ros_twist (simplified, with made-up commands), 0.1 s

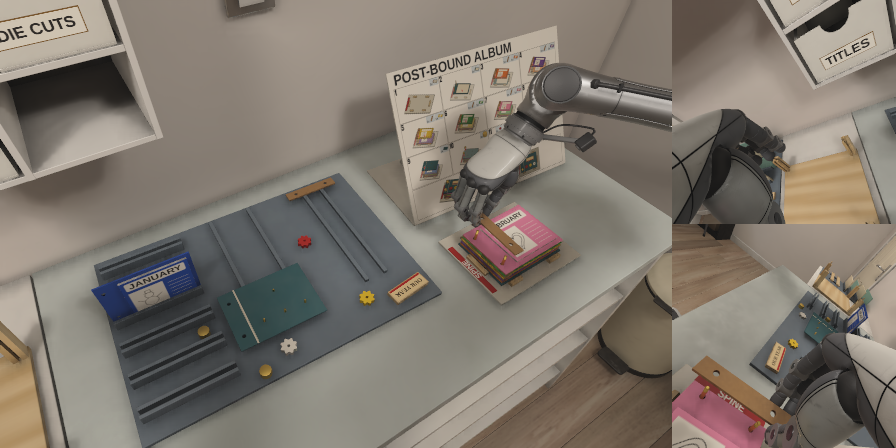R 407 -491 880, 1 3 -100, 35 94 3, 16, tips 16 33 135, 25 66 136, 6 65 136, -11 59 132. L 673 250 1166, 0 0 -100, -100 0 0, 104, tips 9 10 133, 25 -112 135, 7 -113 135, -11 -113 131. Base. Camera 280 118 1473, 40 -54 -74, -81 -59 0

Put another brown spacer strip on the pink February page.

right_twist: {linear: {x: 0.002, y: -0.002, z: -0.021}, angular: {x: -0.11, y: 0.03, z: 0.09}}
right_gripper: {position: 0.001}
right_thumb: {thumb_x: 0.000, thumb_y: -0.001, thumb_z: -0.010}
right_index: {index_x: 0.000, index_y: 0.000, index_z: 0.000}
right_middle: {middle_x: 0.000, middle_y: 0.000, middle_z: 0.000}
right_ring: {ring_x: 0.000, ring_y: 0.000, ring_z: 0.000}
left_twist: {linear: {x: 0.000, y: 0.000, z: 0.000}, angular: {x: 0.00, y: 0.00, z: 0.00}}
left_gripper: {position: 0.104}
left_thumb: {thumb_x: 0.000, thumb_y: 0.000, thumb_z: 0.000}
left_index: {index_x: 0.000, index_y: 0.000, index_z: 0.000}
left_middle: {middle_x: 0.000, middle_y: 0.000, middle_z: 0.000}
left_ring: {ring_x: 0.000, ring_y: 0.000, ring_z: 0.000}
cmd_vel: {linear: {x: 0.000, y: 0.000}, angular: {z: 0.00}}
